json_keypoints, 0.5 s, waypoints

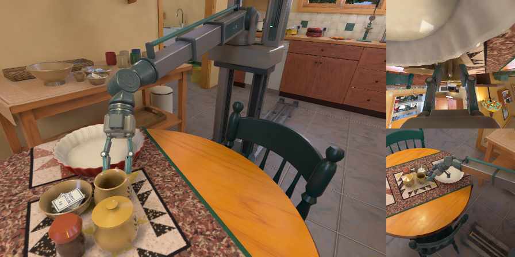R 1015 152 809, 54 44 -71, -64 77 -1, 38. Camera 1272 537 1155, -74 -49 -47, -57 82 4
{"arm": {"points": [950.0, 98.7, 895.0, 1033.6, 129.4, 809.4, 996.6, 174.3, 809.1]}}

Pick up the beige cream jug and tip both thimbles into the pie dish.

{"arm": {"points": [950.4, 98.2, 894.9, 1021.6, 144.2, 809.3, 1008.6, 159.7, 809.2]}}
